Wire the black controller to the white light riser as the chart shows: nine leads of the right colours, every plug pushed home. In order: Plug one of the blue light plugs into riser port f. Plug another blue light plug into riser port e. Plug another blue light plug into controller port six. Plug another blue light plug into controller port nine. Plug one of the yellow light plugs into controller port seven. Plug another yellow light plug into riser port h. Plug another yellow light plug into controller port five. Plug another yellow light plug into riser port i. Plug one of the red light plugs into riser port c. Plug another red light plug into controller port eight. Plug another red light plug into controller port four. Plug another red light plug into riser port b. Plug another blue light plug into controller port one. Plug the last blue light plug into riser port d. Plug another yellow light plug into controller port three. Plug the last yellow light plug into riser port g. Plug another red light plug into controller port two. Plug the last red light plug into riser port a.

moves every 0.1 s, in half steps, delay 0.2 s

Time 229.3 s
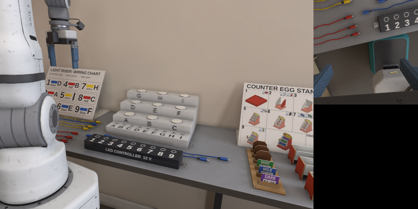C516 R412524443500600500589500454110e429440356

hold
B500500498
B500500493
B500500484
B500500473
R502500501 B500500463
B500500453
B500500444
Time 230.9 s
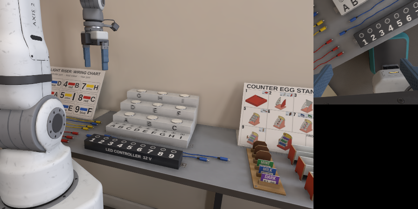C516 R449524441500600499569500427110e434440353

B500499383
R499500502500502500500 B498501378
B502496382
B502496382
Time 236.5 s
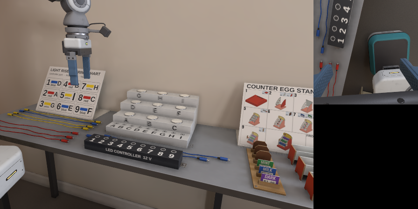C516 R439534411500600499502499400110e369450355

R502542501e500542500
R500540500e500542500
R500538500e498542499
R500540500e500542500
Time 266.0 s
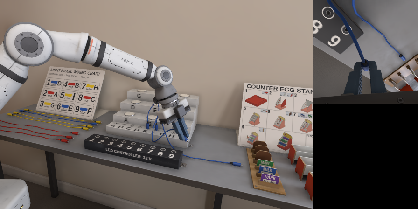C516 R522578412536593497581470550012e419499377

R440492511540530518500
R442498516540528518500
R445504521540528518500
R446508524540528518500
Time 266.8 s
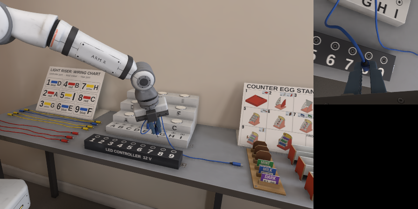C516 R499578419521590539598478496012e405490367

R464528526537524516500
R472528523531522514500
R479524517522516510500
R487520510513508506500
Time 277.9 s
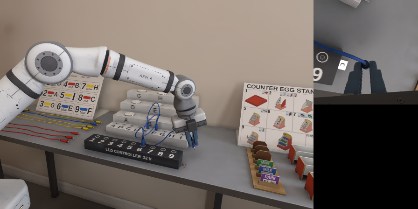C516 R533587416525595520597474504012e433510375

R452496505539530520500
R458500505535528520500
R464504506531524518500
R472506503523518512500
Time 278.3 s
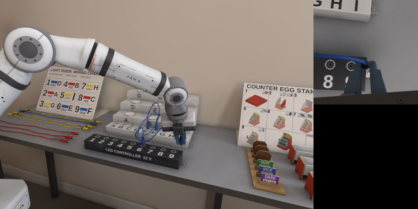C516 R523586417518589542597491477012e427503369

R482506501515510507500
R491504500505504502500
hold
R500500500
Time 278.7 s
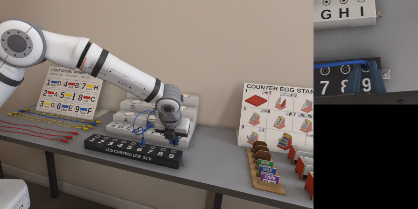C516 R518588417517585550594500467012e425502367

hold
R500502500
R499510502
R499520502
R499520502
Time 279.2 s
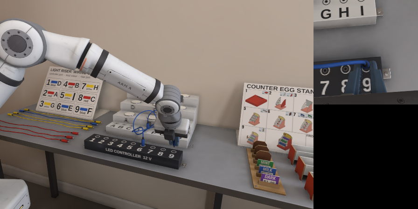C516 R518589418517585550594500467012e425502367

R500516500
R500514500
R500518500
R500524500
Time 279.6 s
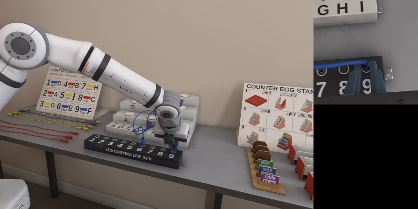C516 R518593418517585550595500467012e427503368

R499532502
R499528502
R499520502
R499508502
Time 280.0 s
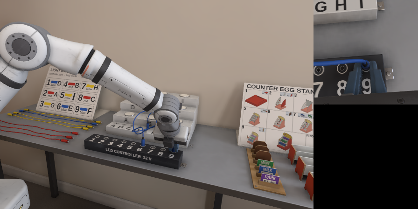C516 R518595418518584551594500467012e427503368

R499502502
R499500502
hold
hold
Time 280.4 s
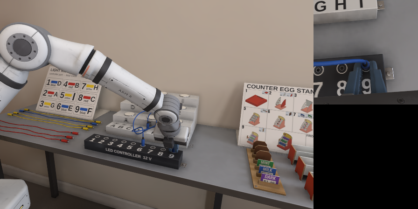C516 R518595418518585550594500467012e427503368

R499500502500500500513
hold
hold
hold
hold
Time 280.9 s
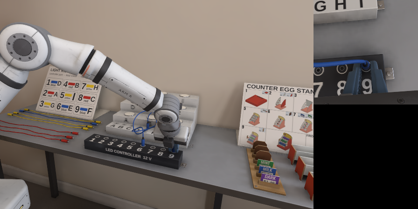C516 R518595418518585550594500467023e427503368

hold
R500496496
R498490490
R495474482
R491452476
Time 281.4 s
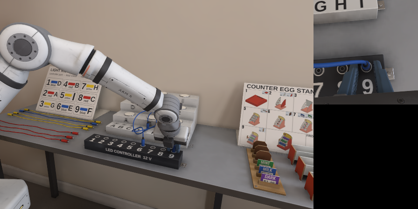C516 R518594417517585550594500467025e427503367

R492428479
R495406487
R495398496496496500500
R490402502491492496500
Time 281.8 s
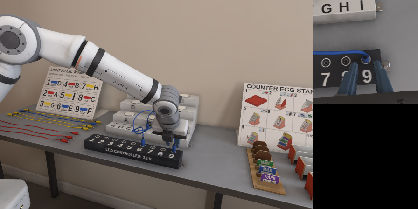C516 R517582413518585550594500467025e421498365

R480418511480486491497
R464436521469478486500
R446454533463472484500
R430466543462470481500
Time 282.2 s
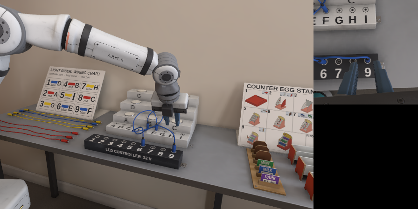C516 R514563414518589542597492475024e413494366

R419474549461470480500
R412480555460470482500
R408488558462470483500
R408492559465472484497
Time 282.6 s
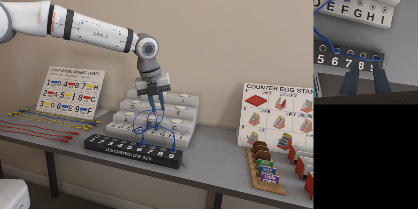C516 R498556424524595520597475502022e400488371

R405496561465474484500
R407500561467474485500
R407504561467474485500
R408508559467476485500
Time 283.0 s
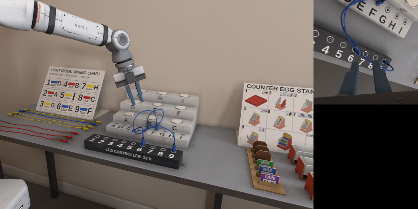C516 R478554437533594500590468529019e389486376

R409512562469476486500
R409516562469474486500
R409518560469474486500
R411524561469476486500
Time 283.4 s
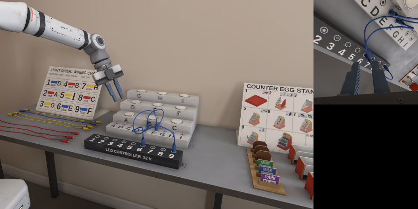C516 R459556450545588485579468553019e383486383

R413528562469476486500
R413534562469476486500
R415540558470476484500
R417546557470476484500
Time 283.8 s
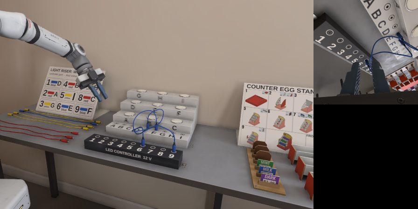C516 R440561464558578475563476573019e377490395

R423554555469476486500
R429564551469476486500
R438572545473478488500
R451576537478482490500
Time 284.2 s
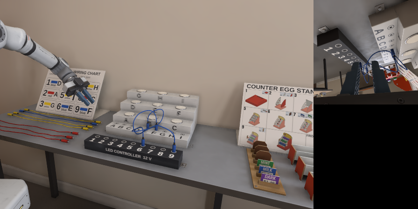C516 R422572476571564470547489588019e370499410

R464576526484488493500
R477572516491494496500
R487560510496496498500
R494542504
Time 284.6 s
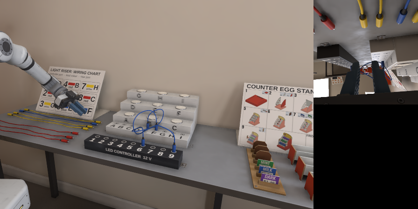C516 R413588483579554470536500593019e365509422

R497524501
hold
R500500500
hold
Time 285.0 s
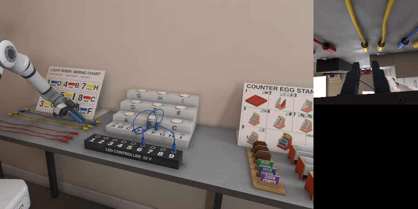C516 R411596484579553470535500594019e364512425

hold
hold
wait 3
R510508498
R518520495
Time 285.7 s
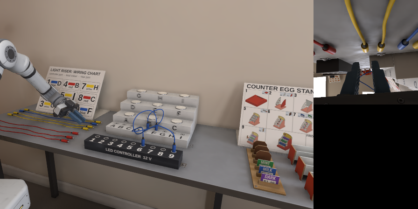C516 R411596484579553471535500594019e364512425

R523530493501498498500
R520534494
R511532496
R503524499
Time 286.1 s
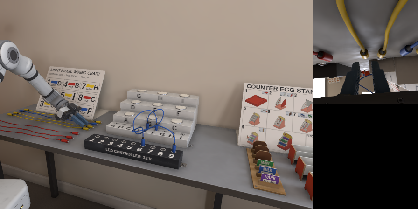C516 R415602483580553471534500594019e366513426

R500512500
hold
R500504500
R500504500499500502481
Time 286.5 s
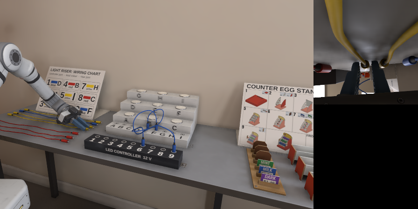C516 R416604483580552471534500594019e366515428

hold
hold
hold
hold
hold
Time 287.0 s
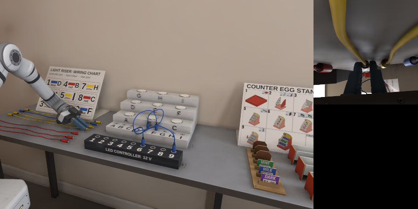C516 R416604482580553471534501594012e367515428

R502490501
R504472500504500502500
R512442497509506504500
R524420491515512507500
R540412483523518512500
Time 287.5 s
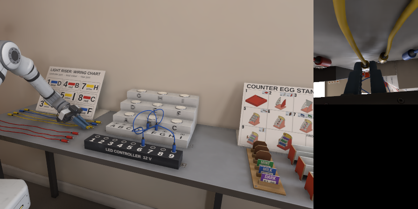C516 R417598482579555472535498594012e367511424

R554414476532524517500
R570422472536530518500
R579432470538530519500
R584442463538530517500
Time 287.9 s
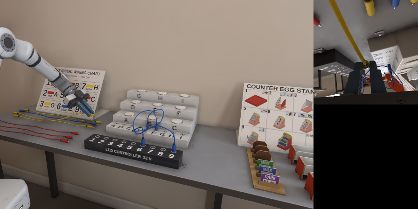C516 R428580478567569472552483584012e374500411

R587448458538530517500
R588454454538528519500
R590460450538528519500
R588464445538530517500
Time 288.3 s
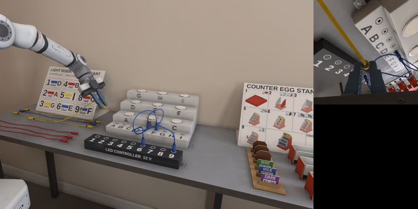C516 R447569469551584481572471563012e383493397

R587468443538530517500
R586474435538528519500
R584478430538528519500
R581482427536530518500
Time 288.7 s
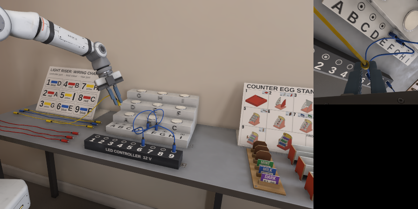C516 R465563456536593497587467536012e389489385

R576486424536530518500
R573492421538530517500
R570498417540530518500
R565504419539530520500
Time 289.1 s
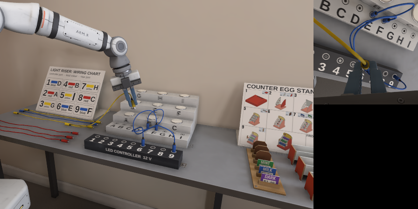C516 R482560440525595517596474507012e394487374

R555512426539530520500
R543526438538530519500
R533542451534528517500
R521566472527520512500
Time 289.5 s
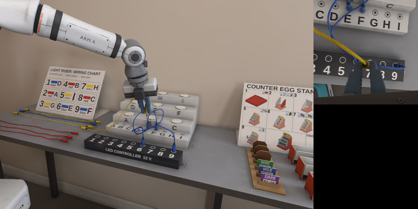C516 R494562424518590540597490479012e400487366

R510584487518514508500
R503588497
R503582503
R505560513
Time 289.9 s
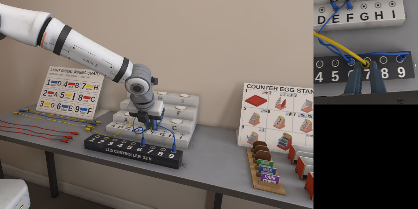C516 R497579420517584551595500468012e406490365

R508536521
R508516521
R505506518
R502500510
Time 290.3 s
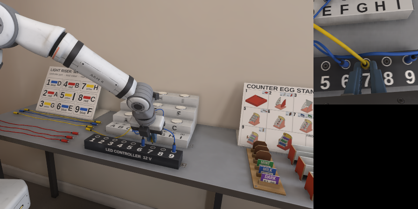C516 R498588423517585551595500468012e411493368

hold
hold
R500500500
R500502500
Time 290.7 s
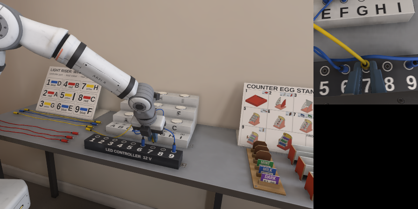C516 R499588425517585551595500468012e412493368

R499508497
R498514495
R497516497
R498514499
R500516500
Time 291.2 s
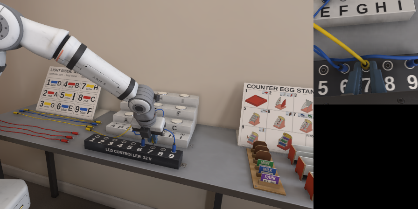C516 R499590424517585551595500468012e413494368

R500518500
R500522500
R501526498
R501524498
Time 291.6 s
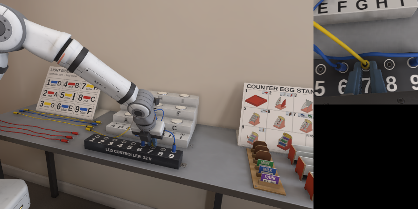C516 R498593424517584551595500468012e414494369

hold
R501506498
R501498498
hold
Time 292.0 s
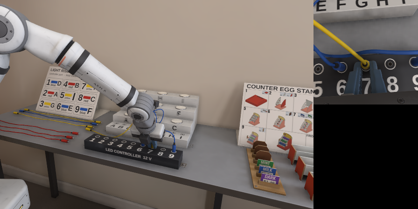C516 R498595424517584552595500468012e415495369

hold
R501498498500500500513
hold
hold
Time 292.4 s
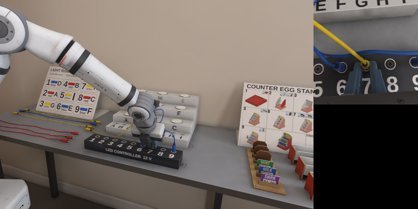C516 R498595424517584551595500468012e415495369

hold
R498498499
R496492494
R495482487
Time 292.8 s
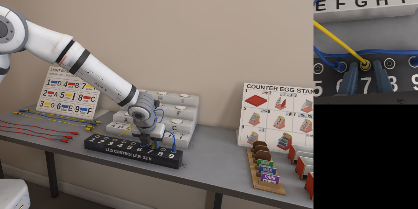C516 R499595424517584551595500468025e414495369

R494462480
R491440476
R493416482
R495400491497500501500
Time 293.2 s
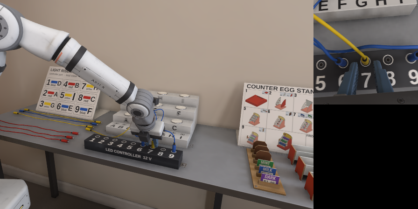C516 R497589421517584551595500468025e410492366

R493398501491496500500
R483406510481492498500
R464428526469486497500
R444452541457480498500
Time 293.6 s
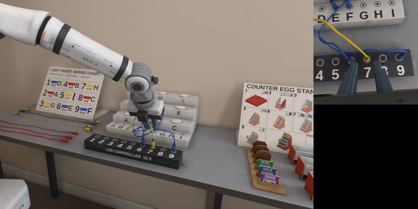C516 R496568419516587547595499470025e401488364

R430474554453480497500
R419486563455480497500
R413496568457480498500
R414506571457480498500
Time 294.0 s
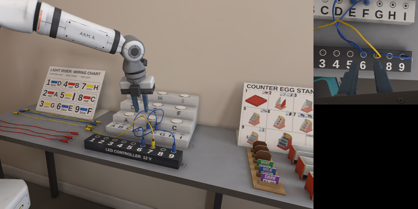C516 R483559429514597521598489485025e395487371

R414512571460482497500
R414516571461482498500
R414520569463484499500
R414526569465484500500
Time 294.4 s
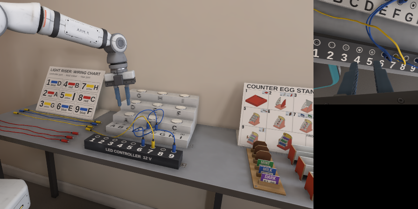C516 R465560444515599492599486503025e393489384

R417530568466484498500
R417532568464484497500
R420538567463484499500
R422542566465484500500
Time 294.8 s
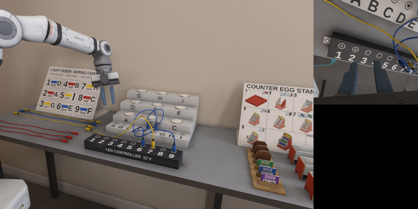C516 R447565459519593468597487518025e390496401

R426550563466484498500
R427556561464484497500
R433564556466484498500
R444570547470486500500
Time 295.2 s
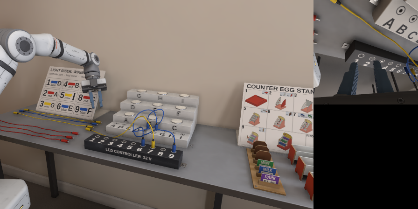C516 R430575473525581447594492533025e386511421

R458572534477490498500
R474568523485494500500
R485550513494496499500
R493532506
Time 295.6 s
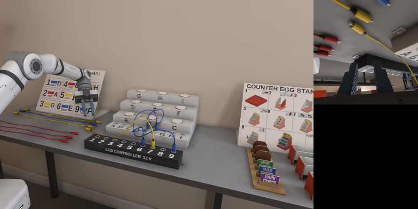C516 R419590483532568434591499542025e382526435

R497516501
hold
R500500500
hold
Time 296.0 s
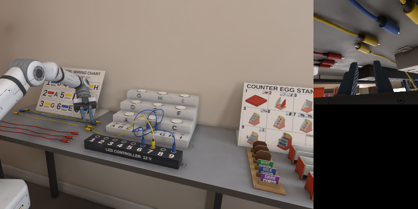C516 R418596484533567433590500544025e381529436

R500498500
R501494498502506501500
R501488498505514502500
R499484497512526503500
R497482497517538506500
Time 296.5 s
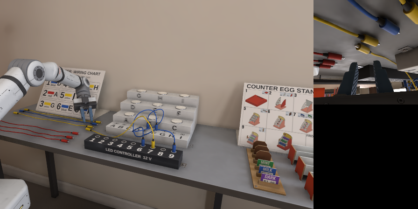C516 R418595484530568433591500541025e382528436

R499486493517546506500
R499490493517550506500
R498492495517552506500
R498494495515554505500
